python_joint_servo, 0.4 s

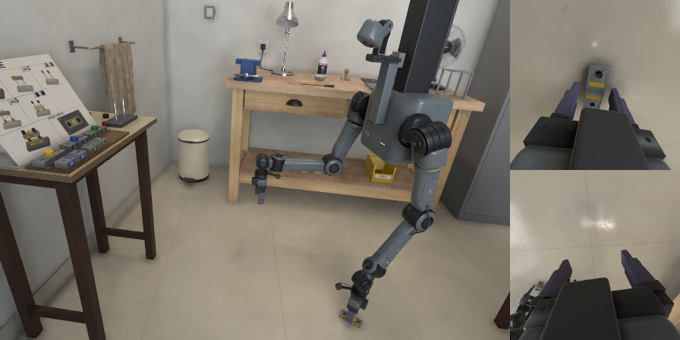R joints 12 1 5 84 -1 -96 -3, 502 -282 360, 0 0 -100, 0 -100 0, 94. L joints -19 -5 6 53 3 -33 125, 133 231 32, 0 0 -100, 72 70 0, 56. Torso joints 46. Base. Camera 810 1163 1210, -17 -89 -42, -99 15 7
right.servo_j([0.212, 0.015, 0.083, 1.458, -0.024, -1.671, -0.061])
right.gripper.move(0.094)
left.servo_j([-0.329, -0.085, 0.102, 0.923, 0.053, -0.583, 2.188])
left.gripper.move(0.056)
torso.move(0.046)
base.move(0.000, 0.000, 0.000)

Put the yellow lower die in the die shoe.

right.servo_j([0.211, 0.015, 0.084, 1.458, -0.024, -1.670, -0.061])
left.servo_j([-0.256, -0.079, 0.108, 0.774, 0.062, -0.512, 2.188])
left.gripper.move(0.016)
